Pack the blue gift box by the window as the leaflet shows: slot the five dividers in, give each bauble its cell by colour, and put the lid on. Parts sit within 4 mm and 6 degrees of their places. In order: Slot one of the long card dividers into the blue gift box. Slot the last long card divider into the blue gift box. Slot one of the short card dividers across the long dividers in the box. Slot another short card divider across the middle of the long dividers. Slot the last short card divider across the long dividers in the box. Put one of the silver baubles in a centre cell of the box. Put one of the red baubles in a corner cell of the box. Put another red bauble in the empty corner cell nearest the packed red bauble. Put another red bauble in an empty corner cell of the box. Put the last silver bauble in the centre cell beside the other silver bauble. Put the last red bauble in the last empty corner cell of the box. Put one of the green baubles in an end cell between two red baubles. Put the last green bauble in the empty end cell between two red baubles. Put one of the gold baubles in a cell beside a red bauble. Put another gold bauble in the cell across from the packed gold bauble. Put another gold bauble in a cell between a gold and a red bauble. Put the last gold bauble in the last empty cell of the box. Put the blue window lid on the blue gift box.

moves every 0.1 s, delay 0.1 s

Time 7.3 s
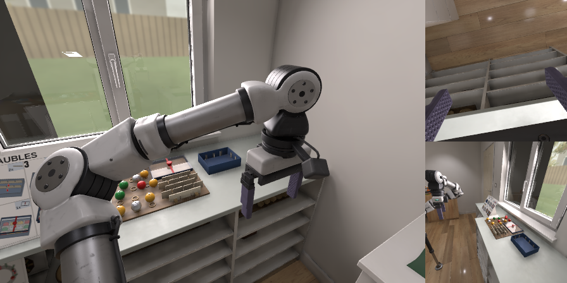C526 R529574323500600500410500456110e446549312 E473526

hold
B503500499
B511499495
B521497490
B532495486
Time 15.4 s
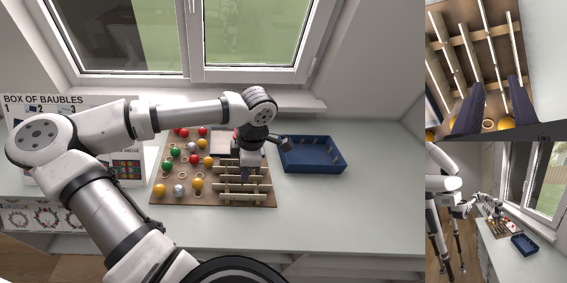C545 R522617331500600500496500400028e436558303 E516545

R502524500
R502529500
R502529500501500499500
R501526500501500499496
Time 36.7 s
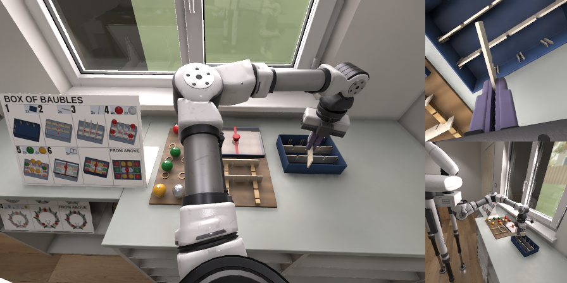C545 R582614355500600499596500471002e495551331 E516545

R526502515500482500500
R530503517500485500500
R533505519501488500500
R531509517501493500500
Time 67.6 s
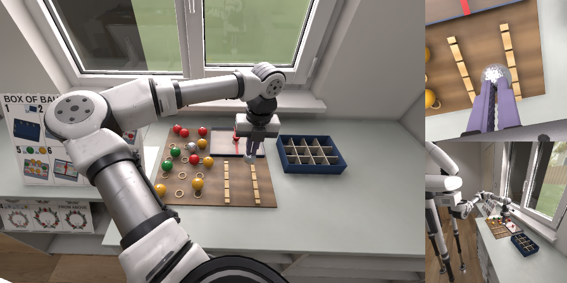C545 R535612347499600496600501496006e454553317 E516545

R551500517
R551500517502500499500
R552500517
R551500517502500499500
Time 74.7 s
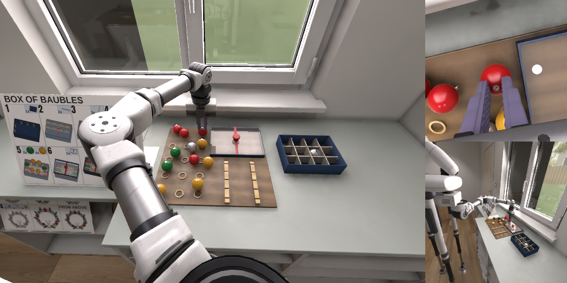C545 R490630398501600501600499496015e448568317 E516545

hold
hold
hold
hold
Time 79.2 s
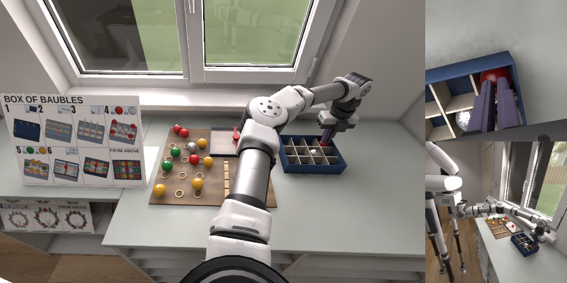C545 R609631378505600500600495496005e527570333 E516545

R500499500
R500499500500500500510
R500499500
hold
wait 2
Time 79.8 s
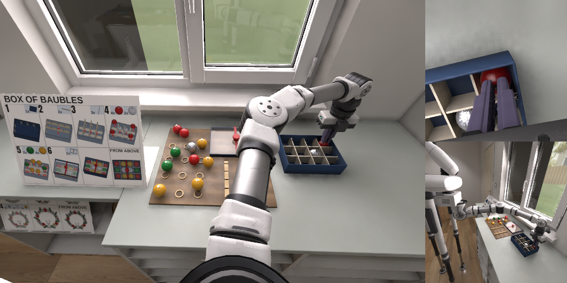C545 R609631378505600500600495496013e527570333 E516545

hold
R500498500
R500492500
R498485501500501500500
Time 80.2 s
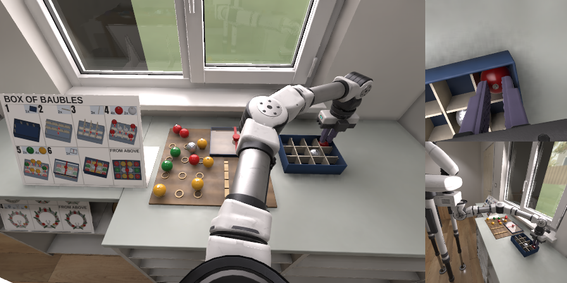C545 R608629378505600500600495496015e527569333 E516545

R489482502500504500500
R478484504500507500505
R464488506500509500500
R454492507500510500500
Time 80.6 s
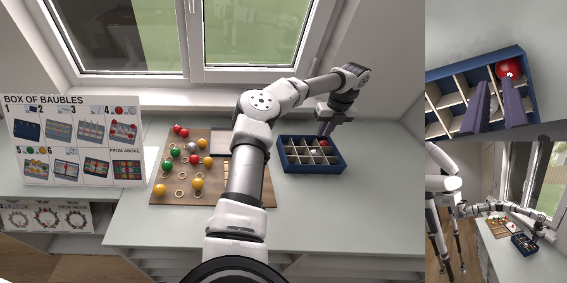C545 R599622380505600500599495487020e518565334 E516545

R450495508499510500500
R449497508499509500500
R448498508499507500500e455501499
R448498508499506500500
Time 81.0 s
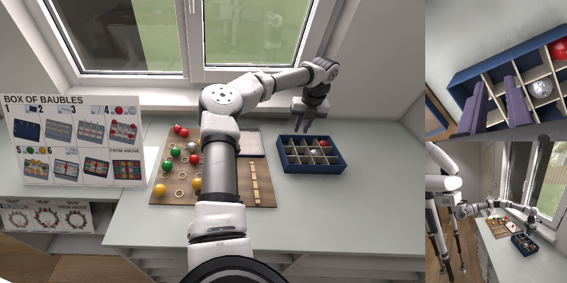C545 R577621384505600499596495474020e498563335 E516545

R448499508500507500500
R448499508500507500500
R448499508499506500500
R448499508499506500500
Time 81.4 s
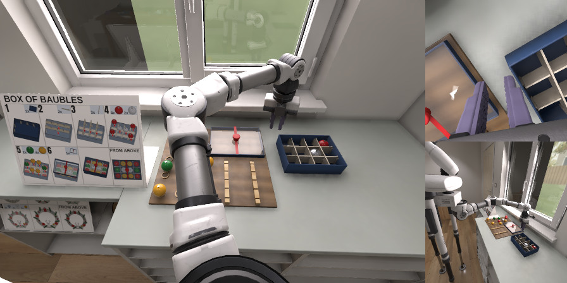C545 R557620387506600499594494466020e484563333 E516545

R448499508500506501500
R448498508500505501500
R449498508499505500500
R448499508499506500500
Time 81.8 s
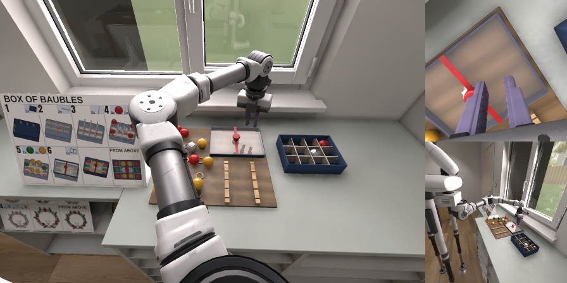C545 R532619391505600498590494457020e466563327 E516545

R448499508500506500500
R448498508500506500500
R448498508500506500500
R448499508500506500500
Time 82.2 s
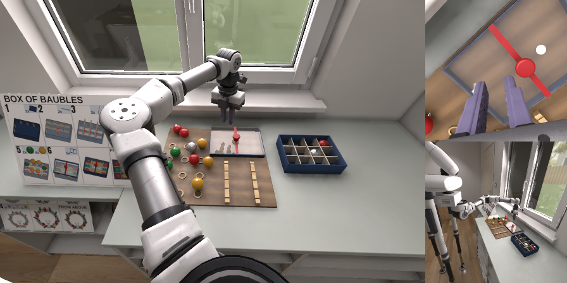C545 R509619395506600497586494449020e455564321 E516545

R448499508500506500500
R448499508499506500500
R448499508499507500500
R449500508500508500500
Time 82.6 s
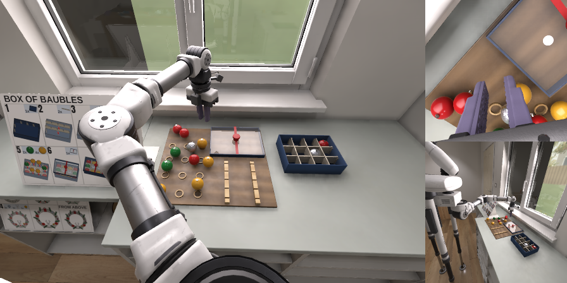C545 R489618398506600496581493442020e450565318 E516545

R450501508500509500500
R453503507500509500500
R460507506500508500500
R470510505500508500500
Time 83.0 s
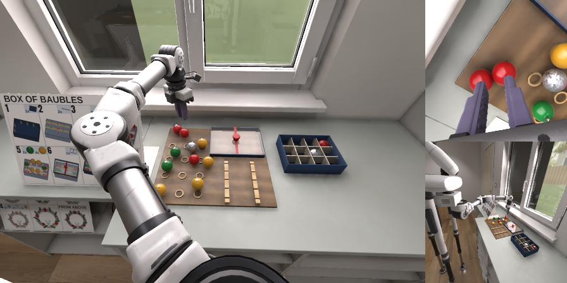C545 R466619402506600496571493430020e446567315 E516545

R484512503
R494511501500502500500
R499506500
R500502500
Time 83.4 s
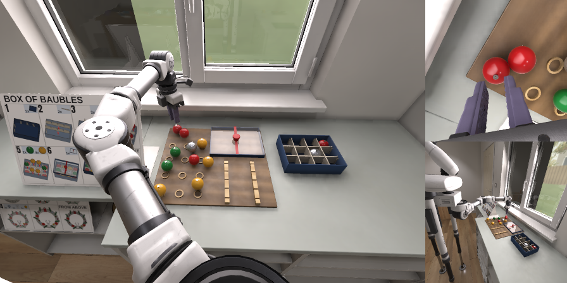C545 R462624402506600495568492427020e446570316 E516545

hold
hold
R501505500499500500495
R501510500
R501512500498500499500
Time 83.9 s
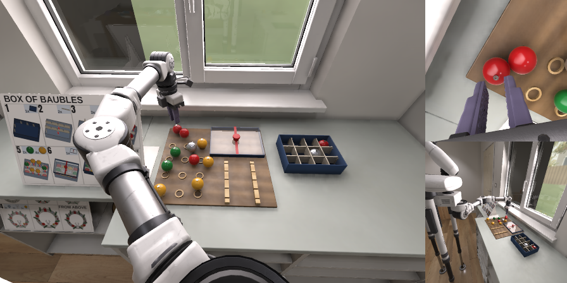C545 R462625403506600495568492427020e447571316 E516545

R500511499
R501512499
R500512500
hold
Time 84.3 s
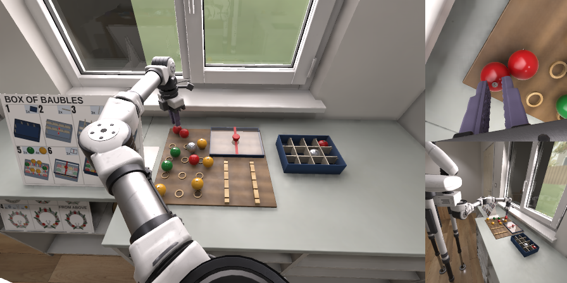C545 R463628403507600494568491427015e447573317 E516545

hold
R498506499499500500492
hold
R498506500499500500497
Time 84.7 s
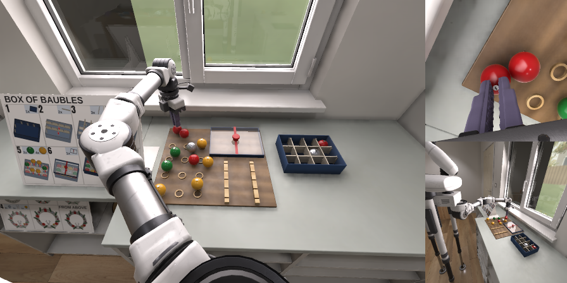C545 R463629403506600494568491427005e446573317 E516545

R499505500
R500507500499500500507
R499502500
hold
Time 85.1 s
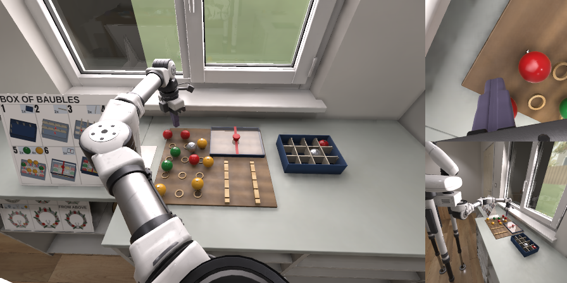C545 R463630402506600493568490427000e447573317 E516545

hold
hold
hold
hold
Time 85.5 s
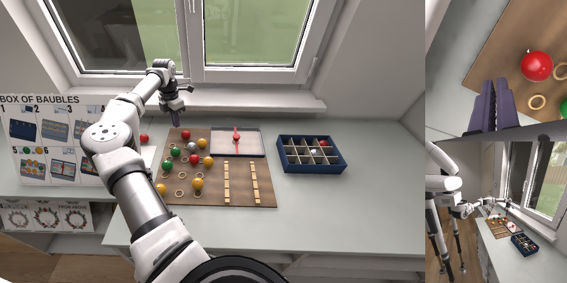C545 R463630402506600493568490427004e447573317 E516545

hold
hold
hold
hold
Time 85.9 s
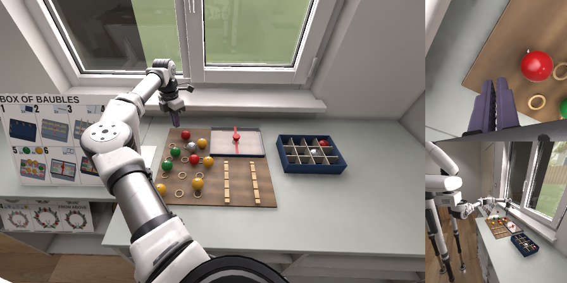C545 R463630402506600493568490427004e447573317 E516545

hold
hold
hold
hold
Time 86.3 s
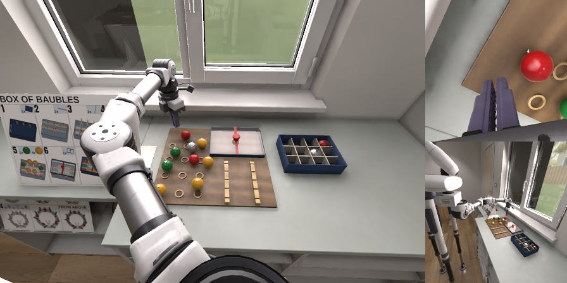C545 R463630402506600493568490427004e447573317 E516545

hold
hold
hold
hold
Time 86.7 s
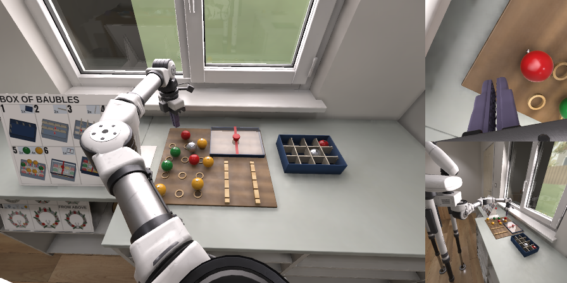C545 R463630402506600493568490427004e447573317 E516545

hold
hold
hold
hold
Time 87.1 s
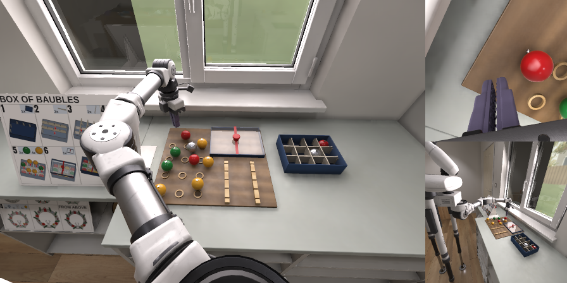C545 R463630402506600493568490427004e447573317 E516545

hold
hold
hold
hold
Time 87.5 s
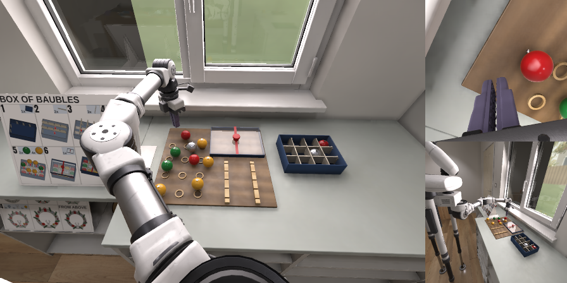C545 R463630402506600493568490427004e447573317 E516545

hold
hold
hold
hold
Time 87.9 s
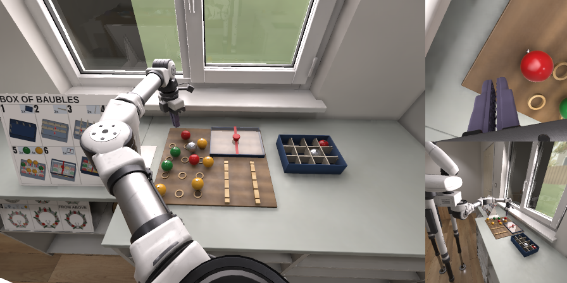C545 R463630402506600493568490427004e447573317 E516545

hold
hold
hold
hold
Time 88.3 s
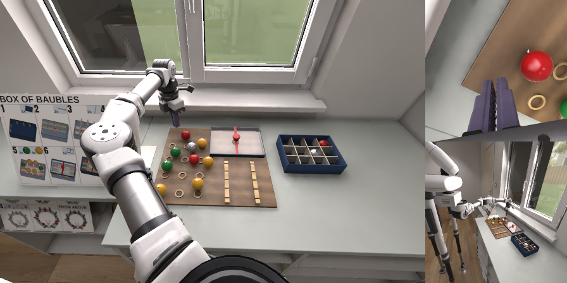C545 R463630402506600493568490427004e447573317 E516545

hold
hold
hold
hold
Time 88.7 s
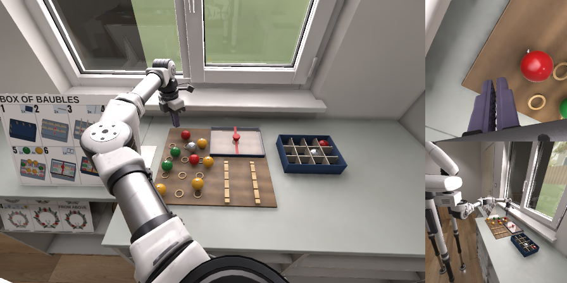C545 R463630402506600493568490427004e447573317 E516545

hold
hold
hold
hold
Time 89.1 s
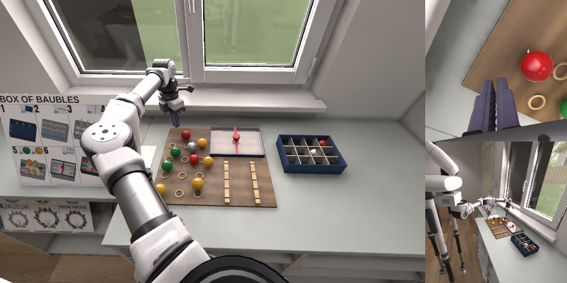C545 R463630402506600493568490427004e447573317 E516545

hold
hold
hold
R500498499500502502500
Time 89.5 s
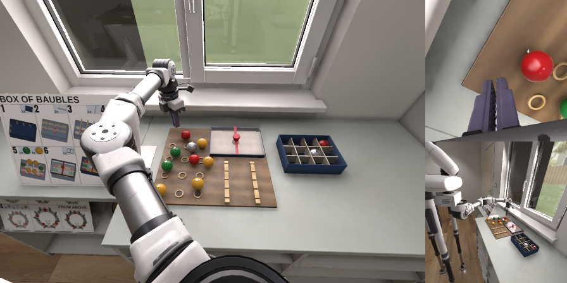C545 R463630402506600493568490427004e447573317 E516545

R500495499500504505500
R500490498501506508500
R500486496501509510500
R499484496501511513500
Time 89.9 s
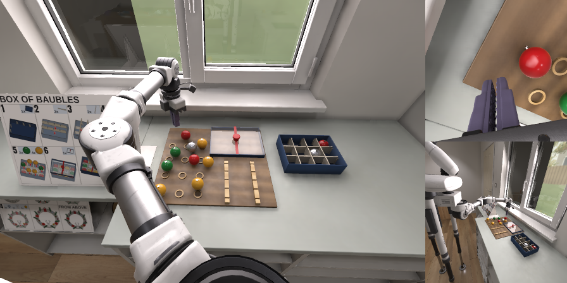C545 R463627401497600493563497422004e447569316 E516545

R500484496500512514500
R500484496499512515500
R500484495499512515500
R500485495498512515500
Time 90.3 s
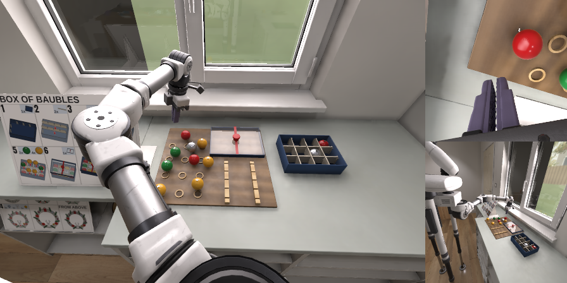C545 R462620400475597496547509412004e449561316 E516545

R500487496497511515500
R500489496496511515500
R500489495496511515500
R500490495496510515500
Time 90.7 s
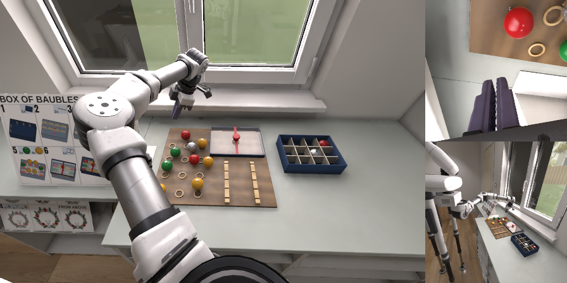C545 R462615397453588498529513405004e452555316 E516545

R500491496495509514500
R500492497495508512500
R501494497496506510500
R501496498497504507500
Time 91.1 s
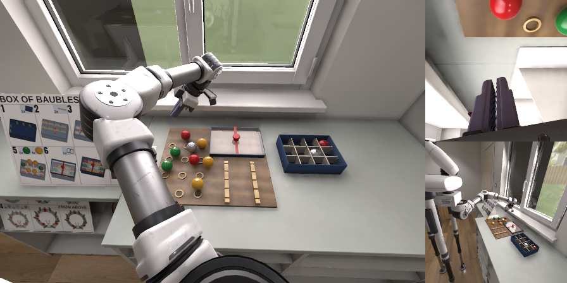C545 R462611396437577500513511402004e456551318 E516545

R500498499498503505500
hold
hold
hold
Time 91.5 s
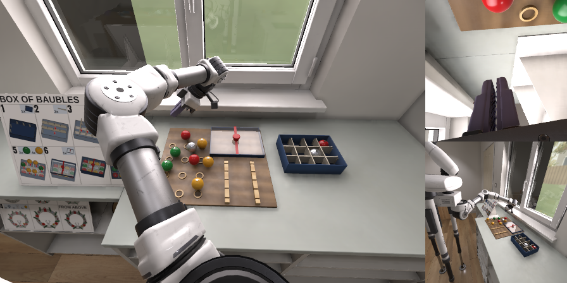C545 R462611395432573501509510401004e457550318 E516545

E508501
E531502
E564505
E596507
E616508
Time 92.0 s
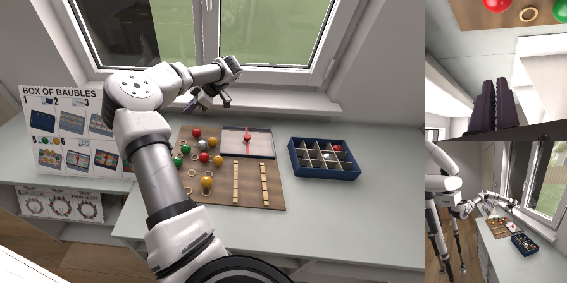C546 R489610399433573511493510401004e472550324 E525546

E619508
E603507
E571505
hold
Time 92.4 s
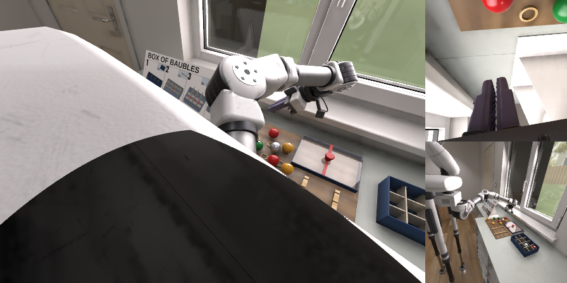C548 R569610384446573541448510415004e519549326 E553548

hold
hold
hold
hold
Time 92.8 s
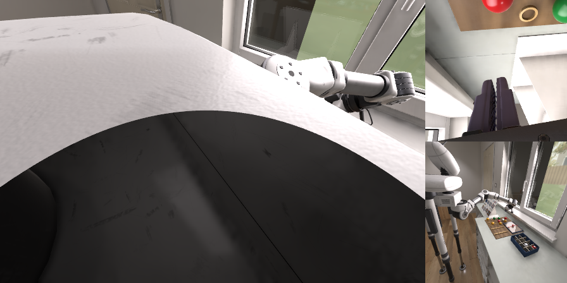C548 R582610378450573546441510420004e527549324 E558548

hold
R500499499
R497493495499499497500
R493486489499497494500
R488476482498494491500
R486468475497492488500
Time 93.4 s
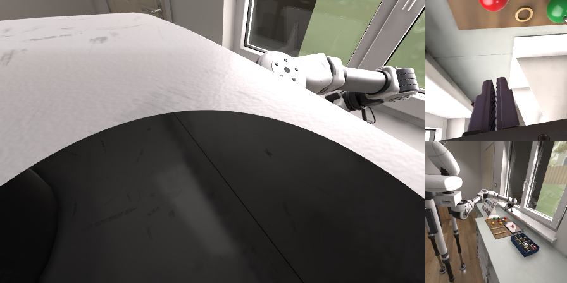C548 R580605374453577543444512418004e520545323 E558548

R484464472496490486500
R482463470495490485500
R482465470494489485500e461487490
R483467470494489486500e463502496
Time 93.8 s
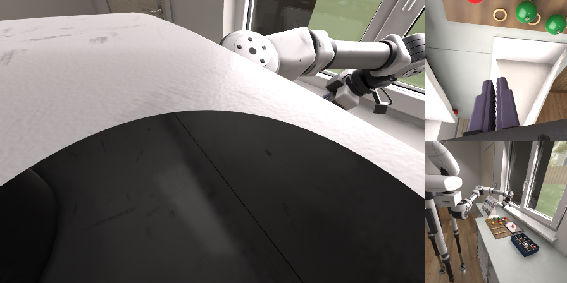C548 R573590362465588533459517410004e504537318 E558548

R483469470494488487500e465510499
R482471470493488487500e468513499
R482472469492488487500e470509496
R482474469492488488500e472509496
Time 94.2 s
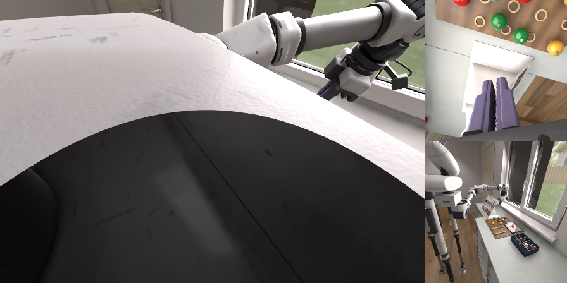C548 R565576349479596520478515404004e490541317 E558548

R483476470492488488500e474508495
R484479472492488489500
R486483476492490491500
R489486480493492493500
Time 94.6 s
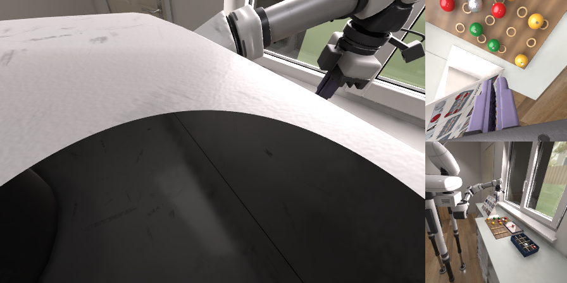C548 R558566336494600507497506400004e479543314 E558548

R492491486495494495500
R495494491497496497500
hold
hold
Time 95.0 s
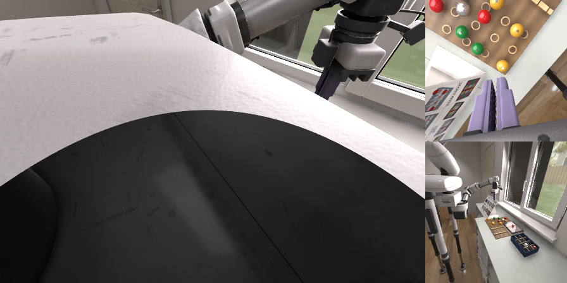C548 R555563331500600500504500400004e475543313 E558548

R500500500
hold
E498500
E482499
E453497
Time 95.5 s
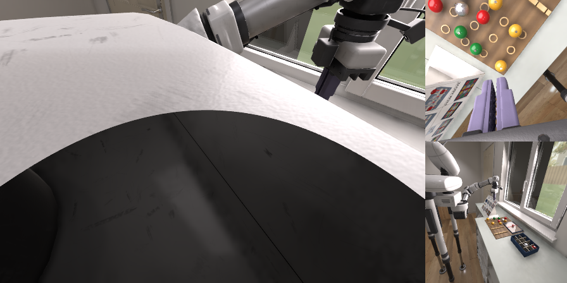C548 R555563331500600500505500400004e475543313 E558548

E419494
E392492
E381491
E387492
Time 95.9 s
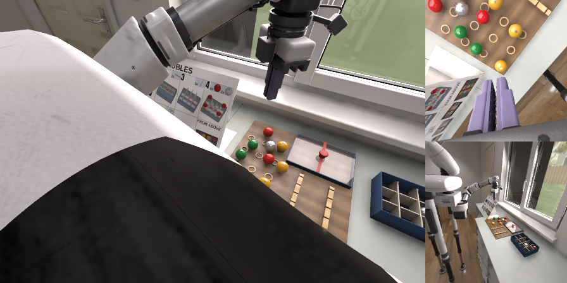C547 R517563344500600500539500408004e448544299 E538547

E411494
E446497
hold
hold
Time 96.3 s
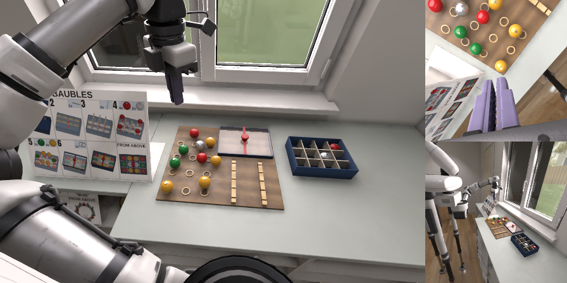C545 R475564343500600500569500428004e427544277 E517545

hold
hold
hold
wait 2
Re498508506
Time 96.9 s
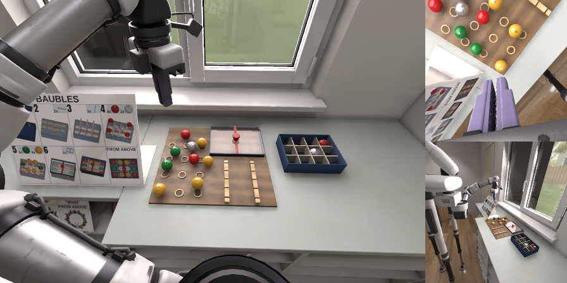C545 R473564342500600500570500429004e426544275 E516545

Re498513510
hold
hold
hold
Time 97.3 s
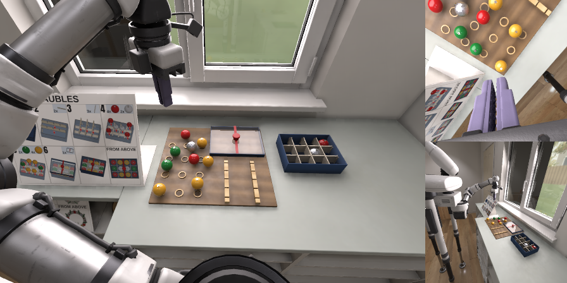C545 R473564342500600500570500429004e425547278 E516545

B500501500
B499504500
B498508500
B496513500
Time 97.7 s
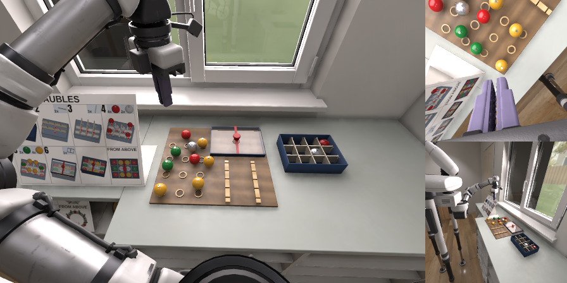C545 R473564342500600500570500429004e426547278 E516545

B495518500
B493522500
B492525500
B491529500
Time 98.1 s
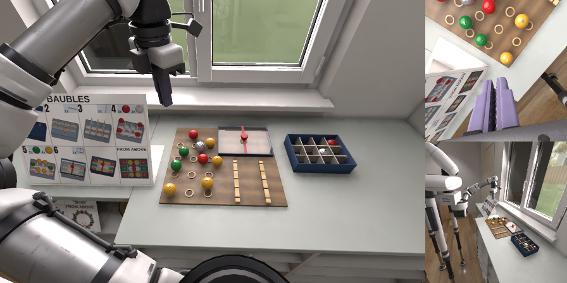C545 R473564342500600500570500429004e425547278 E516545

B491533500
B490536500
B489538500
B488540500
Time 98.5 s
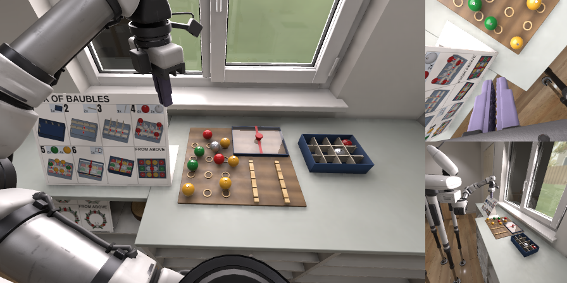C545 R473564342500600500570500429004e425547278 E516545

B488541500
B487542501
B487543501
B487544500
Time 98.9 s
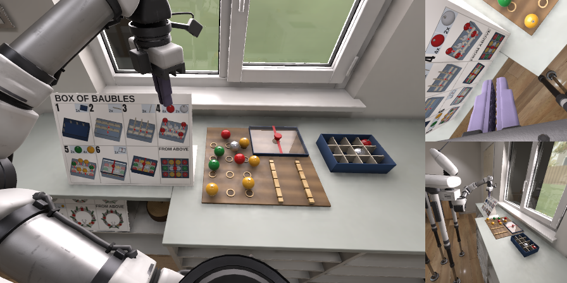C545 R473564342500600500570500429004e428547278 E516545

B487544500
B488542500
B488541500
B488539500
